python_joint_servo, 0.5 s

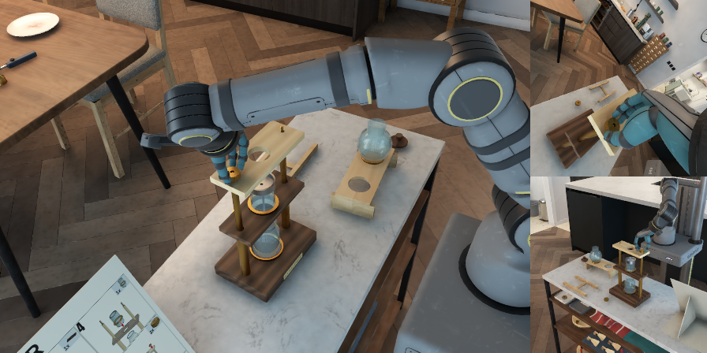R joints -29 27 1 76 -35 90 112, 493 133 306, 0 0 -100, 22 -97 0, 25, tips 12 21 104, 18 59 106, 3 57 105. Torso joints 574. Base. Camera 117 589 843, 41 -60 -69, -85 -52 -5
arm.servo_j([-0.514, 0.477, 0.019, 1.322, -0.617, 1.568, 1.951])
arm.gripper.move(0.025)
arm.move_thumb(0.012, 0.021, 0.104)
arm.move_index(0.018, 0.059, 0.106)
arm.move_middle(0.003, 0.057, 0.105)
torso.move(0.574)
base.move(0.000, 0.000, 0.000)

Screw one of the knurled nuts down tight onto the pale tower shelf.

arm.servo_j([-0.305, 0.059, 0.085, 1.872, -0.476, 0.688, 0.801])
arm.gripper.move(0.033)
arm.move_thumb(0.012, 0.018, 0.104)
arm.move_index(0.018, 0.062, 0.106)
arm.move_middle(0.003, 0.063, 0.105)
